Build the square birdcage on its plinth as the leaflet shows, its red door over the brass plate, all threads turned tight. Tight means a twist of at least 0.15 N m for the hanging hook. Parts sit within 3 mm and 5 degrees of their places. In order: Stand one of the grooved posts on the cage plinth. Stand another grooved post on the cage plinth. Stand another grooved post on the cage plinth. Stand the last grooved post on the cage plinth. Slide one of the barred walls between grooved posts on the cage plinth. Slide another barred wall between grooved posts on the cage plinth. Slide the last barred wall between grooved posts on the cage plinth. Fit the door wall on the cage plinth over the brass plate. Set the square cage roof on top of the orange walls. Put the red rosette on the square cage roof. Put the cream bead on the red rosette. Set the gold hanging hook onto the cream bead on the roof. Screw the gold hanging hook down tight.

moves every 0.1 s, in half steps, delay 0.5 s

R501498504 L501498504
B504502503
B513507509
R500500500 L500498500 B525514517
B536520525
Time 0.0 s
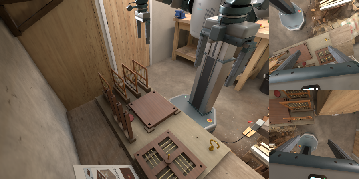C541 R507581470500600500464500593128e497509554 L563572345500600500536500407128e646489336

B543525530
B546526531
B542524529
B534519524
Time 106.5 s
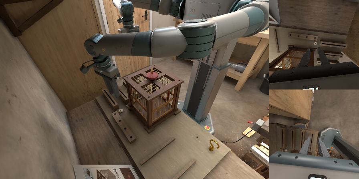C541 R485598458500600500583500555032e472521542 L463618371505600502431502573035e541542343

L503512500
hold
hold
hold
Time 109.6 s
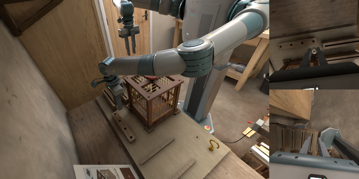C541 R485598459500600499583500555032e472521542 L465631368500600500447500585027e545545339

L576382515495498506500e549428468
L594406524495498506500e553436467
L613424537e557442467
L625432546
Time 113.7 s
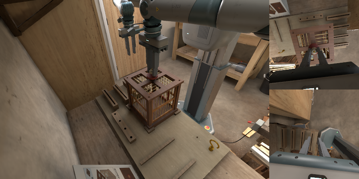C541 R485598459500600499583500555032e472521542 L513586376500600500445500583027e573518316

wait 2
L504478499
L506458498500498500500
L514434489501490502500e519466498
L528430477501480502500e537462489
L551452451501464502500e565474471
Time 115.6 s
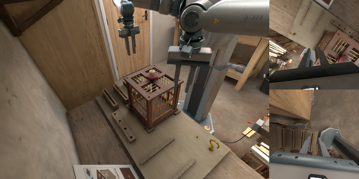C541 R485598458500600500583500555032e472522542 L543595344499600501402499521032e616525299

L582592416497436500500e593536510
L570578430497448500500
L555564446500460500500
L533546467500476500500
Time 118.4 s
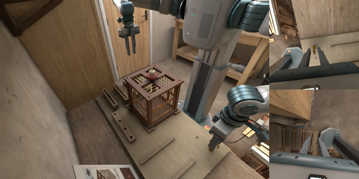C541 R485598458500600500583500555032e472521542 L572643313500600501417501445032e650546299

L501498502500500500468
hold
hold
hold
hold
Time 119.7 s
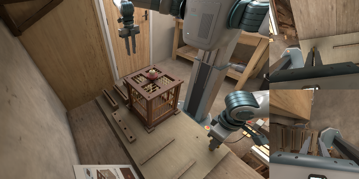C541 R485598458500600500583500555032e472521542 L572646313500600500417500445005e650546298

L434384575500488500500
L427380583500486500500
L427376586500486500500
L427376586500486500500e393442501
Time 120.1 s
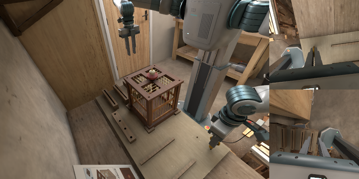C541 R486598458500600500583500555032e472522542 L569637315499600500418499443005e649543298

L427376586500486500500e388434507
L425380587500486500500e385428514
L425382590500484500500e384424522
L422386592501484502500
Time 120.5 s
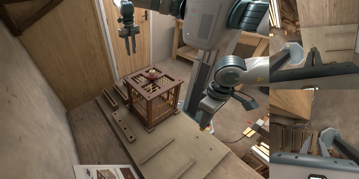C541 R485598458500600500583500555032e472522542 L558617328499600499422499437005e636537297

L418388594501484502500
L419392599501486502500
L419396602500486503500
L414412602501486502500e382430566
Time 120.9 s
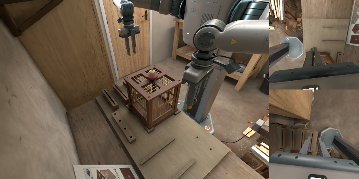C541 R485598458500600500583500555032e472521542 L545597342500600498428499431005e617525299

L412428599501486502500
L414456585503488500500
L428480567504490499500
L453502541
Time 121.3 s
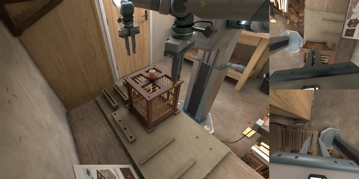C541 R485598458500600500583500555032e472521542 L532581356499600499434498425005e602515304

L476514518
L494514505
hold
hold
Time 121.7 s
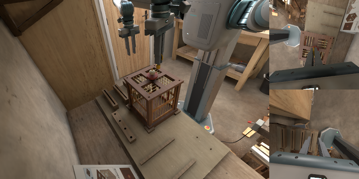C541 R485598459500600500583500555032e472521542 L516569373500600499440499420005e579504317

hold
hold
hold
hold
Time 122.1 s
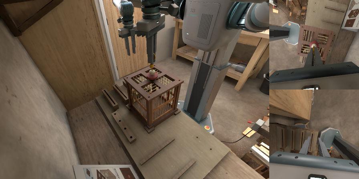C541 R485598458500600500583500555032e472521542 L512571376500600500441500419005e576505319

L506498498
hold
hold
hold
hold
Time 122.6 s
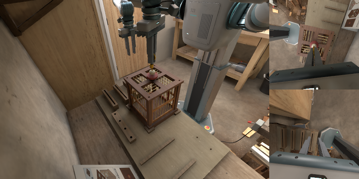C541 R485598458500600500583500555032e472522542 L512572376500600500441500419005e576505319

L502502499
L503506498499500498500
L504510499
L504512499
L503512500
L503512500
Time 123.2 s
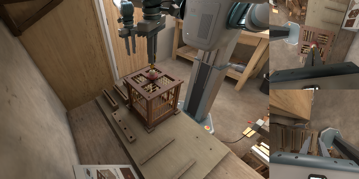C541 R485598458500600500583500555032e472522542 L513572376500600500441500419005e576506319

L503508500
hold
hold
L503502500500530500500e496506501
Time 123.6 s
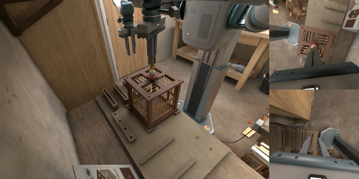C541 R485598458500600500583500555032e472522542 L513573375500600500441500419005e575507318

L503502500500564500500
L503502500500598500500
L503504500500618500500e491530494
L504504499500630500500
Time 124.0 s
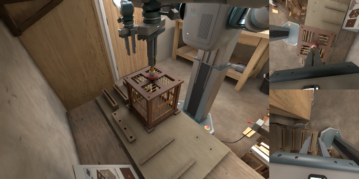C541 R485598458500600500583500555032e472521542 L513574375500600500441500419005e576507318

L504504499500636500500
L504504499500636500500e491532494
L503504500500636500500
L503504500500636500500
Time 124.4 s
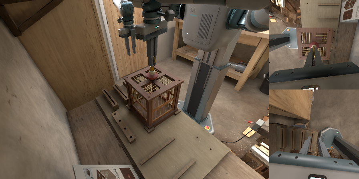C541 R485598458500600500583500555032e472522542 L513575375500600500416500446005e575510318

L503504500500636500500e490530497
L504504499500636500500
L504504499500636500500
L503504500500636500500e492526499
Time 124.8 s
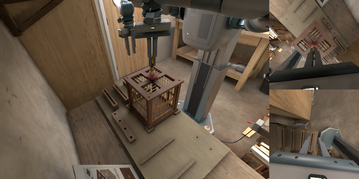C541 R485598458500600500583500555032e472521542 L513575375500600500402500521005e574514317

L503504500500634500500
L503504500500624500500
L504504499500606500500
L504504499500570500500
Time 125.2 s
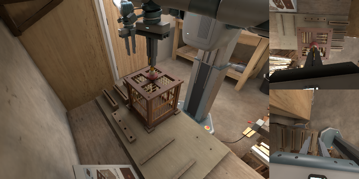C541 R485598458500600500583500555032e472521542 L513575375500600500446500584005e572519316

L503504500500536500500
hold
hold
hold
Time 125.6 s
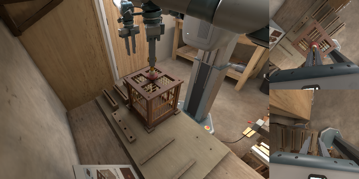C541 R485598459500600500583500555032e472521542 L513575375500600500518500598005e571523316

L504504499500502500540
L504504499500502500540
L504502499500500500534
L503498500
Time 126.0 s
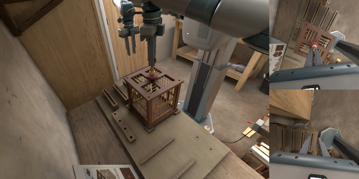C541 R485598459500600500583500555032e472521542 L513575376500600500540500592005e571524316

hold
hold
L503498500501496502500
L503498500501470502500
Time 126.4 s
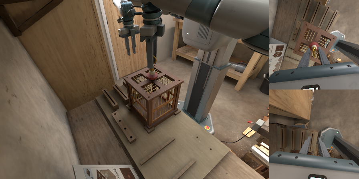C541 R485598458500600500583500555032e472521542 L513575375500600500540500592046e571524316

L503498500500438500500e503488500
L504498499500404500500
L503498500500382500500
L503498500500370500500e507480500
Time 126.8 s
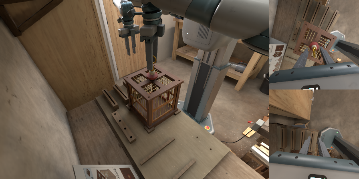C541 R485598458500600500583500555032e472521542 L513575375501600500540500592054e571524316

L503498500500366500500
L502498499500364500500e505472504
L503498500500364500500
L503498500500364500500
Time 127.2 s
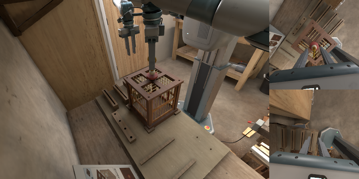C541 R485598458500600500583500555032e472521542 L513575375500600500503500600054e571522316

L503498500500366500500e504478505
L503498500500366500500
L503498500500364500500e505472506
L504498499500364500500
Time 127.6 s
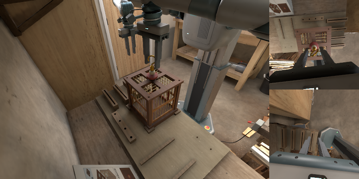C541 R485598458500600500583500555032e472521542 L513575375500600500432500573054e573518316

L503498500500364500500e506468508
L503498500500366500500
L503498500500366500500
L503498500500366500500e504472509
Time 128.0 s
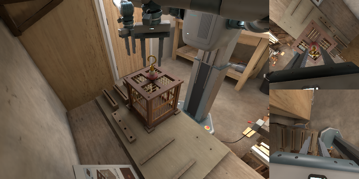C541 R485598458500600500583500555032e472521542 L513575375500600500400500503054e574514317

L503498500500364500500
L503498500500364500500
L503498500500364500500e504468512
L503498500500364500500
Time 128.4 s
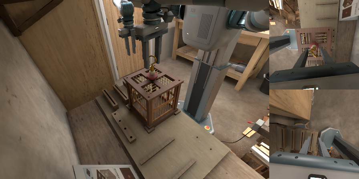C541 R485598458500600500583500555032e472521542 L513575375500600500436500424054e575508318

L503498500500364500500
L503498500500366500500e505466514
L503500500501366502500
L502498499501366502500
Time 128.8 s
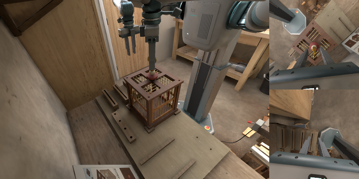C541 R485598458500600500583500555032e472522542 L513575375500600500500500400054e576504319

L504498499500364500500e504462519
L503498500500364500500
L503498500500366500500
L503498500500378500500e502464523
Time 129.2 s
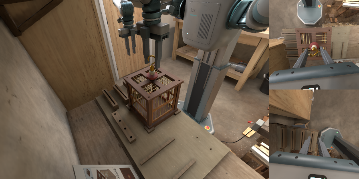C541 R485598458500600500583500555032e472521542 L513575375500600500571499430054e577498322

L503498500500396500500
L503498500500432500500
hold
hold
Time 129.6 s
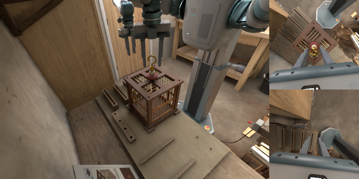C541 R485598458500600500583500555032e472521542 L513575375500600500599500512054e579489326

hold
hold
L504498499500500500460
L504498499500500500460
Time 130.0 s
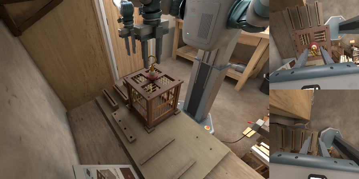C541 R485598459500600500583500555032e472521542 L513575376501600500583500556054e579485328

L504498499500500500460
L503498500498500501481
hold
hold
L503500500500504500500
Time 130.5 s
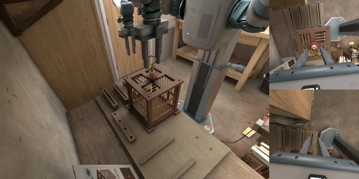C541 R485598458500600500583500555032e472521542 L513575375501600500583500556033e580485328

L503498500500530500500
L503498500500562500500
L503500500500596500500e493534480
L502500499500618500500
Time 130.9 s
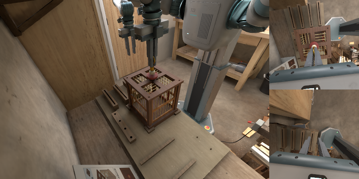C541 R485598458500600500583500555032e472521542 L513575375500600500583500556005e580484328

L503500500500630500500
L503500500500634500500e492544479
L503500500500636500500
L503500500500636500500
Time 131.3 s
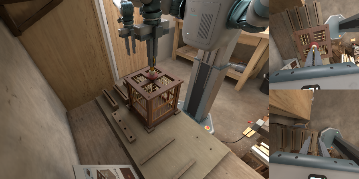C541 R485598458500600500583500555032e472521542 L513575376500600500590500544005e579486327

L503500500500636500500e490540483
L504500499500634500500
L504500499500634500500
L504500499500636500500e490536490
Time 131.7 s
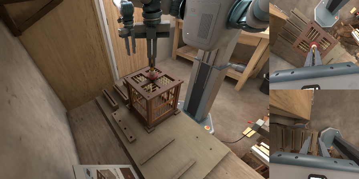C541 R485598458500600500583500555032e472522542 L513575375500600500593500464005e578494323

L503500500500636500500
L503500500500636500500
L503500500500634500500
L503500500500636500500e490532493
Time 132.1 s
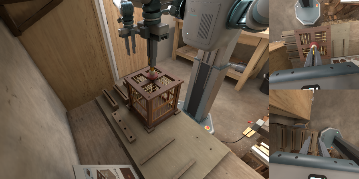C541 R485598458500600500583500555032e472521542 L513575375500600500540500408005e577501320

L503500500500636500500
L503500500500636500500
L504500499500634500500
L504500499500634500500e492528496
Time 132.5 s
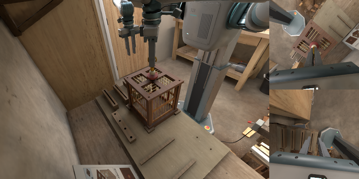C541 R485598458500600500583500555032e472521542 L513575375500600500472500404005e576505319

L502500499500636500500
L503500500498636501500
L503500500500636500500
L503500500500636500500e490524500
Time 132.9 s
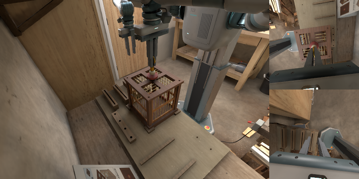C541 R485598458500600500583500555032e472521542 L513575376500600500407500462005e574512317

L502500499500636500500
L503500500500636500500
L503500500500634500500
L503500500501632502500e493528498
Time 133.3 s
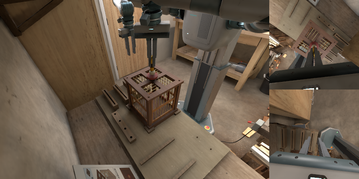C541 R485598458500600500583500555032e472521542 L513575375500600500408500540005e573517316

L503500500501622502500
L503500500500604500500
L503500500500570500500
hold
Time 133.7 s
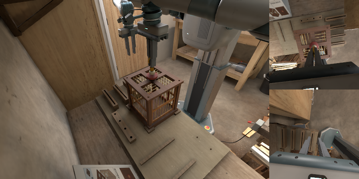C541 R485598458500600500583500555032e472522542 L513575375501600500464500593005e572521316

hold
hold
hold
L503500500501500502540
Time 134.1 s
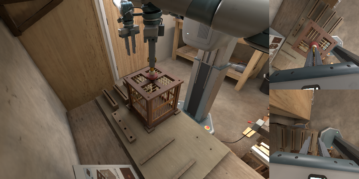C541 R485598458500600500583500555032e472521542 L513575375500600500525500597005e571523316

L503500500501500502540
L503498500500500500537
hold
hold
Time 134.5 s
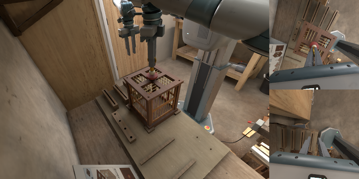C541 R485598458500600500583500555032e472521542 L513575375500600500540500592005e571524316

hold
L503498500500496500500
L503500500500470500500
L503500500500438500500e503488500
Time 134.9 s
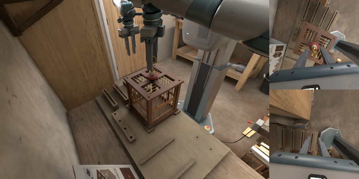C541 R485598458500600500583500555032e472521542 L513576375500600500540500592054e571525316

L503498500500404500500
L503498500498382501500
L503498500500370503500e507480500
L503498500500366500500
L502496499501364502500e507474502
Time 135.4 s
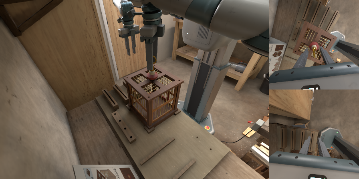C541 R485598458500600500583500555032e472521542 L513576375501600500532500595054e571524316

L502498499500364500500
L503498500500364500500
L503498500500364500500e507476502
L503498500500364500500
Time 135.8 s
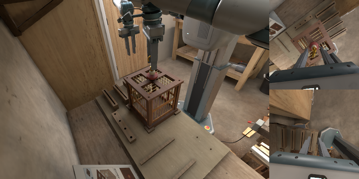C541 R485598458500600500583500555032e472521542 L513576375500600500465500594054e572520316

L503498500500366500500e506470505
L504498499500366500500
L503498500500366500500
L503500500500364500500e505474506
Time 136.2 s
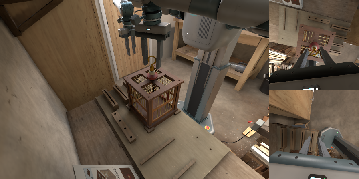C541 R485598458500600500583500555032e472521542 L513576375500600500413500550054e573517316

L503498500500364500500
L503498500500364500500
L503498500500364500500e504472509
L503498500500366500500
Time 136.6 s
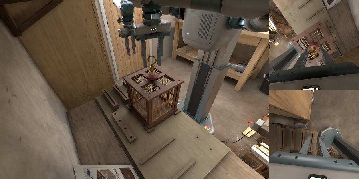C541 R485598458500600500583500555032e472521542 L513575375500600500404500473054e574512317

L503498500500366500500e507464512
L503498500500366500500
L503498500500364500500
L503498500500364500500e505466514
